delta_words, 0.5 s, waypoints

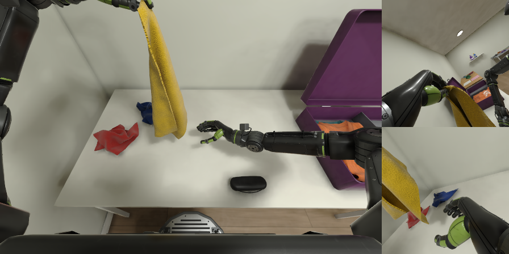R 48 527 368, -91 39 -13, -15 -2 99, 60, tips 15 9 125, 21 84 125, 4 84 125, -12 84 122, -28 87 109. L -106 91 388, 77 64 2, -64 77 -3, 0, tips 17 -57 121, 20 -70 126, 4 -62 123, -13 -60 122, -27 -62 109. Base. Head 0 52. Camera 675, 0 79 61, 100 0 0

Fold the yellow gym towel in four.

R left 16 down 8 near 12 cw 9 tipleft 3 open 1t500500500i500500500m500501500r500500500l500501500 L right 0t503472482i500527491m500503499r500500500l500500500 B500500500 E499500
